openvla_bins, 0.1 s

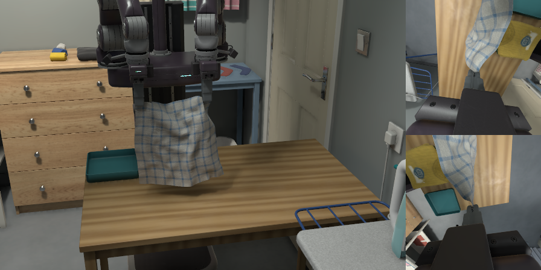R -195 -103 1445, -1 92 38, 18 38 -91, 2. L 13 -119 1480, 1 92 39, -20 -38 90, 2. Base. Camera 792, -1 -92 -38

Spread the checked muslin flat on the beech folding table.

131 126 128 128 128 128 16 132 126 128 128 128 128 16 128 128 128
